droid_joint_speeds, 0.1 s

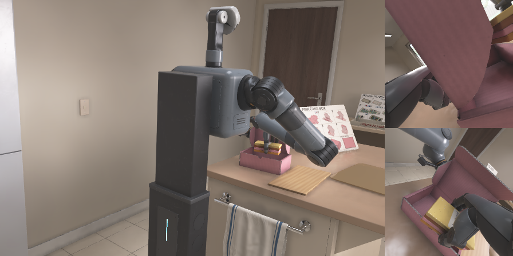R joints 26 42 -55 129 16 -79 56, 473 -39 113, -1 1 -100, 95 31 0, 51, tips 16 12 124, 27 79 125, 6 79 124, -15 79 121. L joints 37 28 -32 71 99 -53 -61, 631 30 45, 5 -47 -88, -32 83 -46, 0, tips 17 -42 122, 24 -54 125, 6 -52 124, -13 -41 60. Torso joints 782. Base. Camera -1009 -811 557, 74 63 -22, 65 -75 5

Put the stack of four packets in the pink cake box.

[0.13, -0.29, -0.07, -0.25, -0.16, -0.25, 0.30, 0.63, 0.000, 0.000, 0.000, 0.000, 0.000, 0.000, 0.000, 0.000, 0.000, 0.000, 0.000, 0.000, -0.01, 0.01, -0.01, 0.03, -0.02, 0.02, 0.03, 1.00, 0.000, 0.000, 0.000, 0.000, 0.000, 0.000, 0.000, 0.013, -0.006, 0.000, 0.002, 0.010, 0.000, 0.000, 0.000, 0.00]
